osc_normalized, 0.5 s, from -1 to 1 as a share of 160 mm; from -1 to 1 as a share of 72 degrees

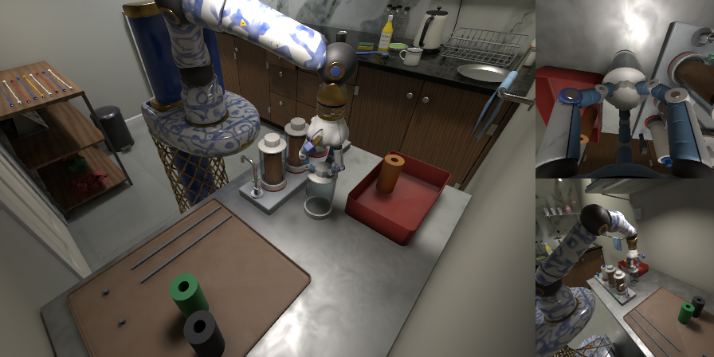R 561 -4 159, 0 0 -100, -93 36 0, 34, tips 0 -24 145, 22 12 145, -22 13 146. Base. Camera 818 -453 582, -53 52 -67, 73 69 -4

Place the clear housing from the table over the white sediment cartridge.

[-0.017, 0.099, 0.474, 0.000, 0.002, 0.132, 0.73, 0.000, 0.013, -0.007, -0.014, -0.006, -0.011, 0.018, -0.009, -0.023, 0.000, 0.000, 0.000]
